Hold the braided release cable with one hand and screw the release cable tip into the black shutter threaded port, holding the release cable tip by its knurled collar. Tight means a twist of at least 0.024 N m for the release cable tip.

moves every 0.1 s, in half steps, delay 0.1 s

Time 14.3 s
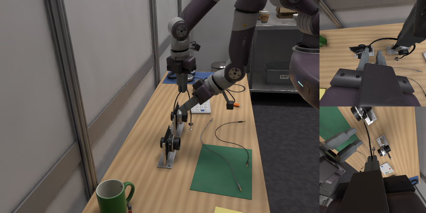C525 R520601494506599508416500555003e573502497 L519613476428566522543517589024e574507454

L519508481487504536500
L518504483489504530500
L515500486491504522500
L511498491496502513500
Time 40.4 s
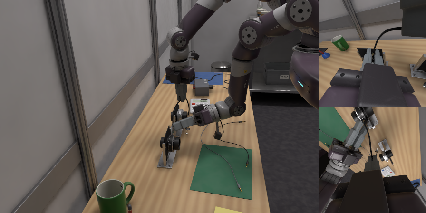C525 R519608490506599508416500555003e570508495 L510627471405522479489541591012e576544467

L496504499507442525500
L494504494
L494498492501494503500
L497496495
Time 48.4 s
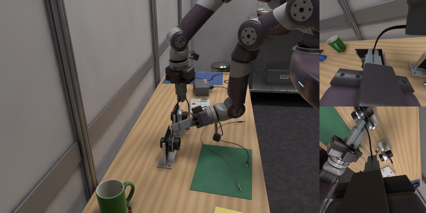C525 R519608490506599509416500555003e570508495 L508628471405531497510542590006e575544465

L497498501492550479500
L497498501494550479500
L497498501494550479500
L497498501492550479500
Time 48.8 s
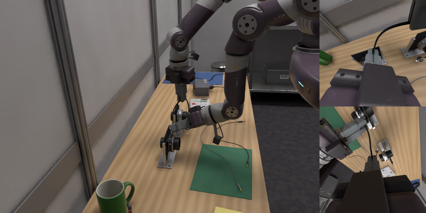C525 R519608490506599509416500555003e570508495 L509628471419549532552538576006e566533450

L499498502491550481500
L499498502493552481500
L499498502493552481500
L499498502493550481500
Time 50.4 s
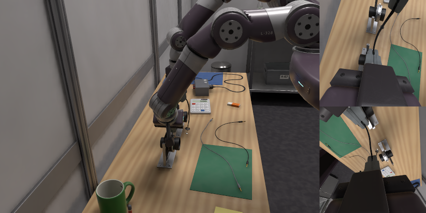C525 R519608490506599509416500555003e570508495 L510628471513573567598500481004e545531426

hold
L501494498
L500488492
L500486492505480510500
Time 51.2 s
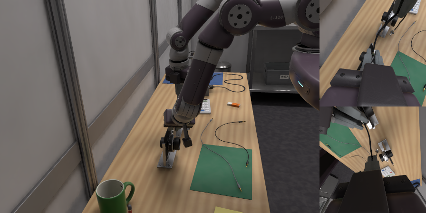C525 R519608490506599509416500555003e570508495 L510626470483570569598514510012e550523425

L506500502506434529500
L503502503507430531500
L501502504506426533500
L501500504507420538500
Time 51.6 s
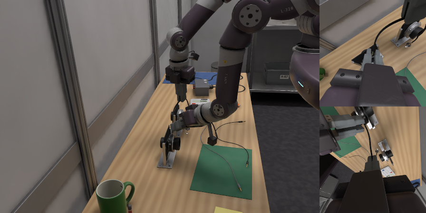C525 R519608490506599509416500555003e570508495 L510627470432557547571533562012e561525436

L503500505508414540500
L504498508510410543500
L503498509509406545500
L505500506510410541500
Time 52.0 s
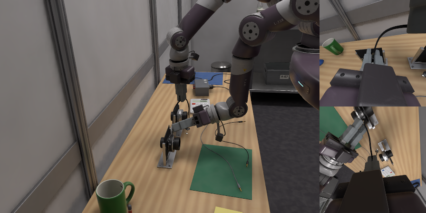C525 R519608490506599508416500555003e570508495 L509627471405530494507542590012e574539461

L501502503510420536500
L496502499507446525500
L494502492
L494498494501496503500
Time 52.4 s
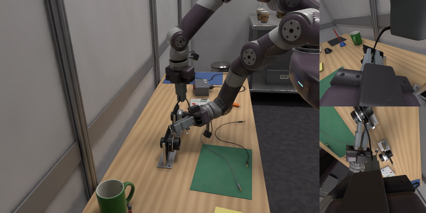C525 R519608491506599508416500555003e570508495 L508628471415510448454534582012e580562472

hold
hold
hold
hold
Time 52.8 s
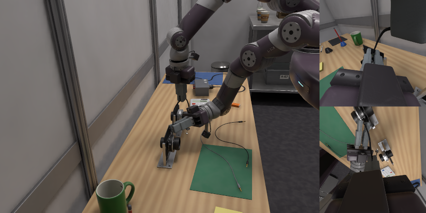C525 R519608490506599508416500555003e570508495 L508628470415510448454534582012e579563472

hold
hold
L501498498499500502488
hold
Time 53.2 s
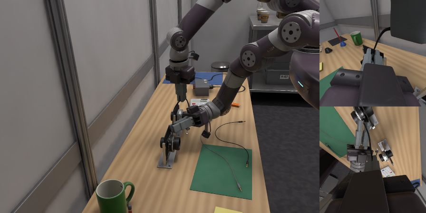C525 R519608490506599508416500555003e570508495 L508628470415510448454534582010e579563472

hold
hold
L501498498499510496500
L498498499498532487500
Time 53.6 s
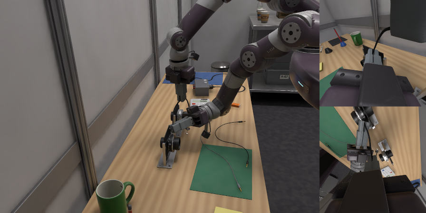C525 R519608490506599508416500555003e570508495 L508628470415510449455534582006e579564472

L497498501496546480500
L497498501494550477500
L497498501493550477500
L497498501492548479500
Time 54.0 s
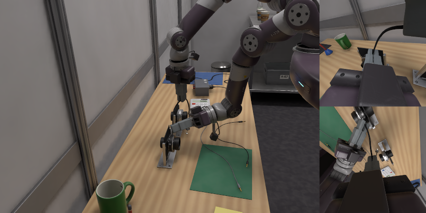C525 R519608490506599509416500555003e570508495 L508628471405524482493540591006e577550467

L497498501494550479500
L497498501494550477500
L497498501492550479500
L497498501492550479500
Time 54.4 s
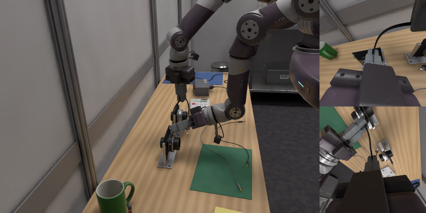C525 R519608490506599509416500555003e570508495 L508628471409540515532541586006e571537455

L497498501492550479500
L499498502493550481500
L499498502493550481500
L499498502492550479500
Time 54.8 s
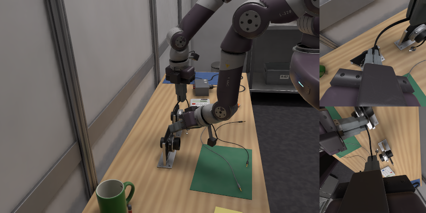C525 R519608490506599509416500555003e570508495 L509629472434557549573532560006e562529440

L499498502493550481500
L501498503493550481500
L501498503493550481500
L501498503495550482500
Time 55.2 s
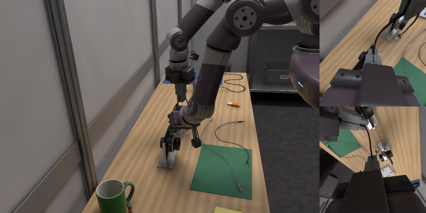C525 R519608490506599509416500555003e570508495 L509629472471569566596518524006e554525429

L501498503495550482500
L501498503495550482500
L502498501498538487500
L502498501500518494500
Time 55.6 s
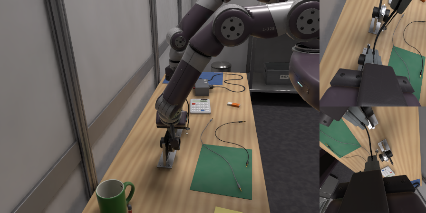C525 R519608490506599509416500555003e570508495 L510629472506573568599503488006e546529426

L502498501500504500500
hold
hold
hold
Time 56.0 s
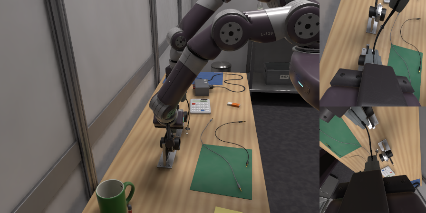C525 R519608490506599509416500555003e570508495 L510629472513573567598500481006e545532426

L503498499500500500510
L503498499500500500506
hold
hold
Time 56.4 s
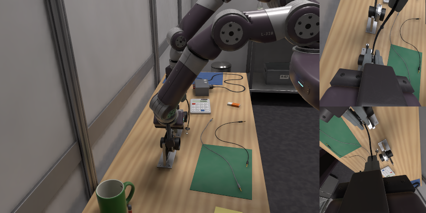C525 R519608490506599509416500555003e570508495 L510629472513573567598500481012e545532426

L501496498
L502488492
L503484490502488507500
L502486494507460519500
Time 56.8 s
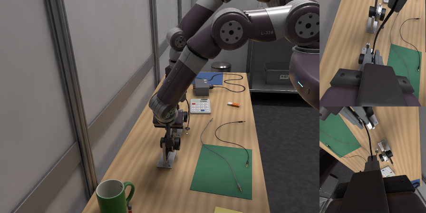C525 R519608490506599509416500555003e570508495 L509627470512573567598501482012e545531425

L503490499508440528500
L507496498506434529500
L509500499506436527500
Re496504501 L508502500506434529500e558510543
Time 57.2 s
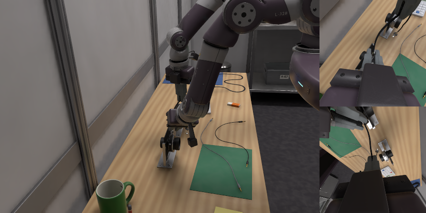C525 R519608490506599509416500555003e570508495 L510626470474569568597517519012e552522426

L503502503505430531500
L503502503507428531500
L503500503508422536500
L503500505506416540500
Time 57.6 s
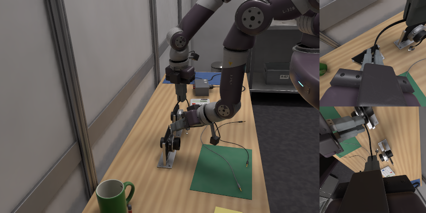C525 R519608490506599509416500555003e570508495 L510627470425553540562536569012e564527439

L505500506508410542500
L505498506510406543500
L506500506510408543500
L503504503509416538500
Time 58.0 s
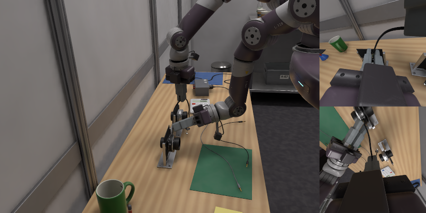C525 R519608490506599508416500555003e570508495 L509627471405524482493541591012e577544464

L499504497508436528500
L494502492504468514500
L494500492
L497498495
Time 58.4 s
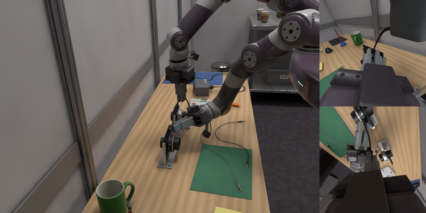C525 R519608490506599508416500555003e570508495 L508628470415510448453534582012e580564471

hold
hold
hold
hold
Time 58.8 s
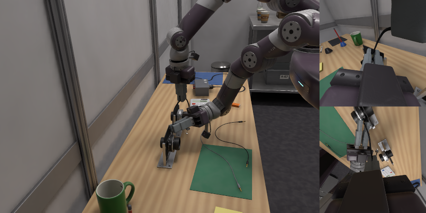C525 R519608490506599508416500555003e570508495 L508628470415510448454534582012e580564471

hold
L503498499502500501488
hold
hold
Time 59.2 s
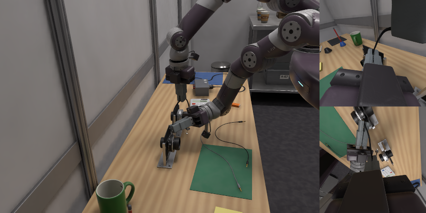C525 R519608490506599508416500555003e570508495 L508628470415510448454533582006e580564471

hold
L501498498
L500498500498518493500
L497498501495540482500
L497498501494548477500
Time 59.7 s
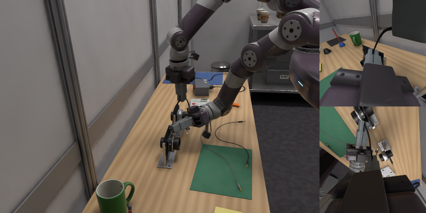C525 R519608490506599508416500555003e570508495 L508628470412512453460535585006e580561471

L497498501494550477500
L497498501494550477500
L497498501494548479500
L497498501494550479500
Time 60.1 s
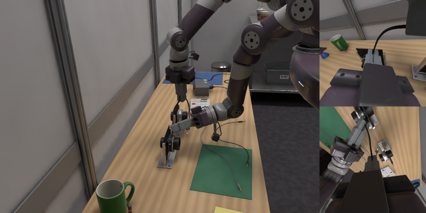C525 R519608490506599509416500555003e569508495 L508628471405526486498541591006e576545463

L497498501492550479500
L497498501492550479500
L497498501494550479500
L499498502494550479500
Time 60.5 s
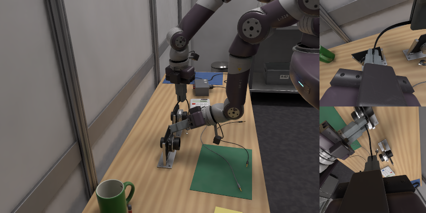C525 R519608490506599509416500555003e570508495 L508629471415546526546540579006e569534449

L499498502494550479500
L499498502494550479500
L499498502493550481500
L501498503493550481500
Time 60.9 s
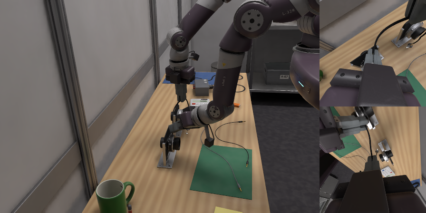C525 R519608490506599509416500555003e570508495 L509629472442561554580529553006e561527434

L501498503493550481500
L501498503493550481500
L501498503495550482500
L501498503497548482500
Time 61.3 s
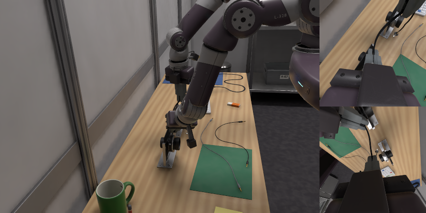C525 R519608490506599509416500555003e570508495 L509629472475570567597516519006e552525427

L501498503497548482500
L502498501497532489500
L502498501499510497500
hold
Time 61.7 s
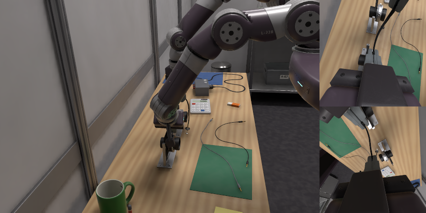C525 R519608490506599509416500555003e570507495 L510629472513573567598500481006e546532426

hold
hold
L502498501500502500510
L502498501500500500506
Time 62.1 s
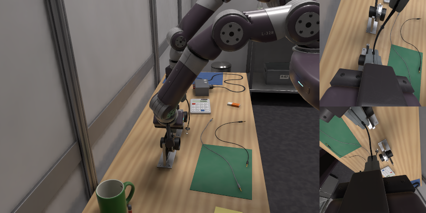C525 R519608490506599509416500555003e570508495 L510629472513573567598500481006e546532426

L500498500
L499494496
L501486490
L503484490505478512500
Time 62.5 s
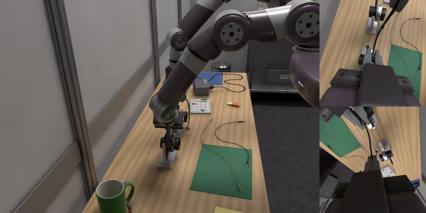C525 R519608490506599509416500555003e570508495 L509629471513573567598500481012e546532426

L504488495507448523500
L505492497506436529500
L509498499506436529500
Re498504499 L508500500506436527500e558502530
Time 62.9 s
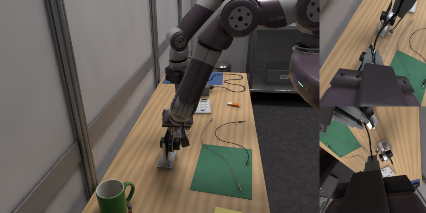C525 R519608490506599509416500555003e570508495 L509626470481570569598515512012e551523425

L506502502506434529500
L503502503507432531500
L503500503507430531500
L503500505508424534500
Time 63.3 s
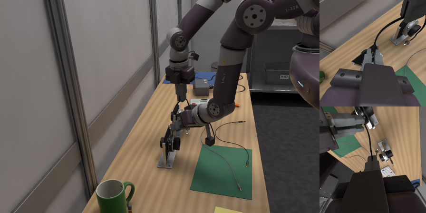C525 R519608490506599509416500555003e570508495 L510627470436558550575532557012e563526435

L502500507509418538500
L502498507508412542500
L504498508509406545500
L506500506510410541500
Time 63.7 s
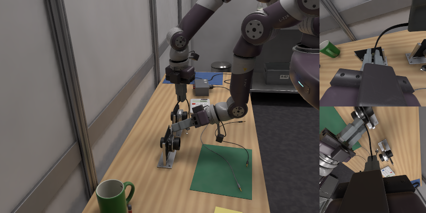C525 R519608490506599509416500555003e570508495 L509627470406534503518542589012e576540458

L501502503510420536500
L496504499507442525500
L494504492505474512500
L494498494
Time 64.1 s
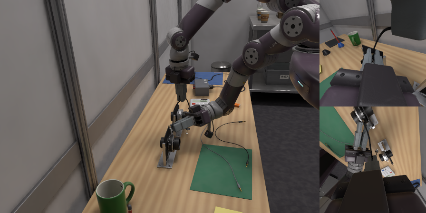C525 R519608491506599508416500555003e570508495 L509628471414511450456535583012e581563471

hold
L501498498500500500500
hold
hold
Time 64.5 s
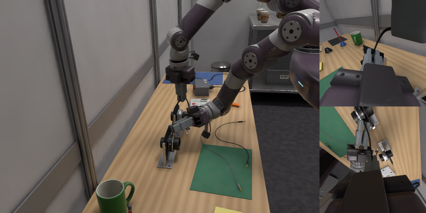C525 R519608490506599509416500555003e570508495 L508628470415510448454533582012e580564470

hold
L503498499500500500488
hold
hold
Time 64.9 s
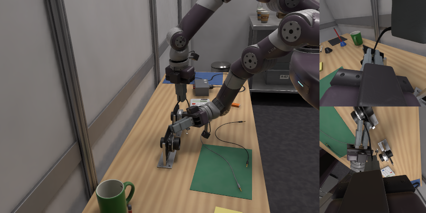C525 R519608490506599508416500555003e570508495 L508628470415510448453533582012e580565470

hold
L502496501501508498500
L500496500497528489500
L499496502495544482500
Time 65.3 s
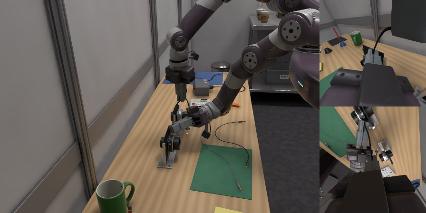C525 R519608490506599508416500555003e570508495 L508628470414511450456534583006e580563470

L499496502496548480500
L497496501494548479500
L497496501494550477500
L497496501494548479500
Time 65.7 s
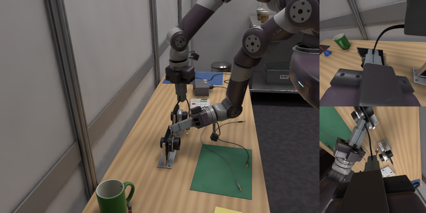C525 R519608490506599509416500555003e570508495 L508628471405526485496541591006e578548464

L497496501494548479500
L499496502494550479500
L499496502494550479500
L499496502494550479500
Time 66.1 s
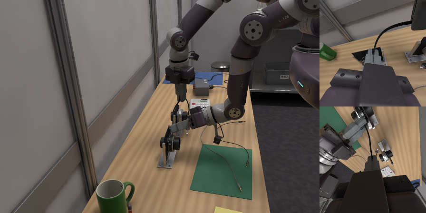C525 R519608490506599509416500555003e570508495 L508629471412543521540540582006e571536451

L499496502493548481500
L499496502493548481500
L499496502494550479500
L501496503494552479500
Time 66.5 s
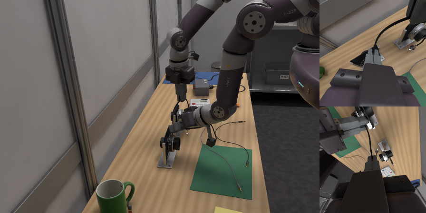C525 R519608490506599509416500555003e570508495 L508629472437559550575532558006e563528436

L501496503493550481500
L501496503493550481500
L501496503495548482500
L501496503497548482500
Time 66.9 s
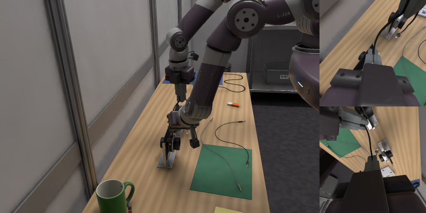C525 R519608490506599509416500555003e570508495 L509629472474570567597517520006e554525427

L501496503498550480500
L504496501497544482500
L502496501499524491500
L502496501
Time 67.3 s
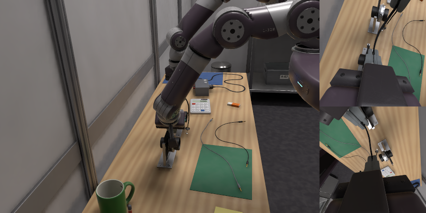C525 R519608490506599509416500555003e570507495 L510629472512573567598500482006e546532426

hold
hold
hold
L503496499500500500510
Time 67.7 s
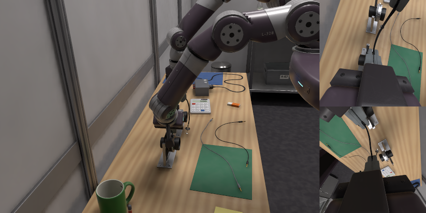C525 R519608490506599509416500555003e570508495 L510629472514573567598500480006e546533426

L503496499500500500506
hold
hold
L500498500
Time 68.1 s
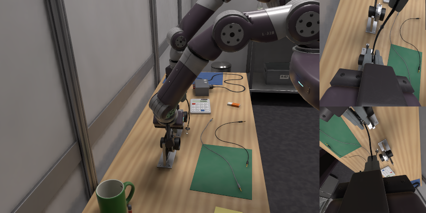C525 R519608490506599509416500555003e570508495 L510629471514573567598500480012e546533426

L502490494
L503484490503490505500
L502486494505464516500
L503490497506442527500
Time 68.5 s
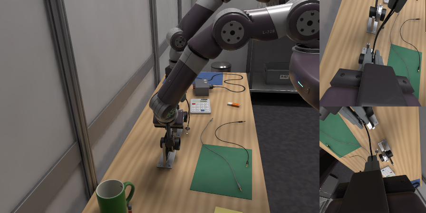C525 R519608490506599509416500555003e570508495 L509628471513573567598500481012e546531425

L508494496506436529500
Re497504503 L509500499506434529500e562492522
L508502502508432530500
L505500504507432531500
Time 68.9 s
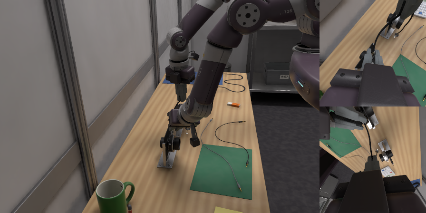C525 R519608490506599509416500555003e570508495 L510626470464567565593521530012e557523427

L503500503507430531500
L503500503506426533500
L503500505508420536500
L505500506508416540500
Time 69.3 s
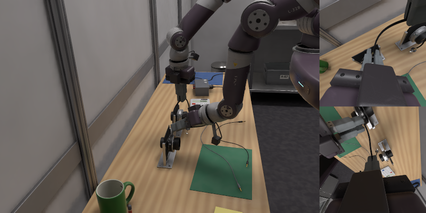C525 R519608490506599509416500555003e570508495 L510627470422551537558537572012e569530442

L504500508508410542500
L504500508510406543500
L503502503509414538500
L500504500507430531500
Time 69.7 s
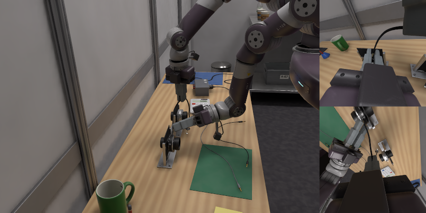C525 R519608490506599508416500555003e570508495 L509627471405523478489540591012e581549465

L495502494505460518500
L492500491502486507500
hold
hold
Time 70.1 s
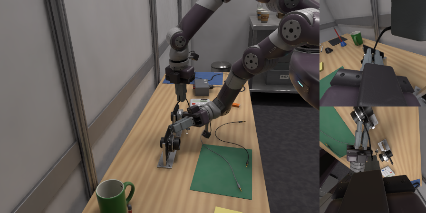C525 R519608490506599508416500555003e570508495 L508628470415510448453534582012e581565470

hold
hold
hold
hold
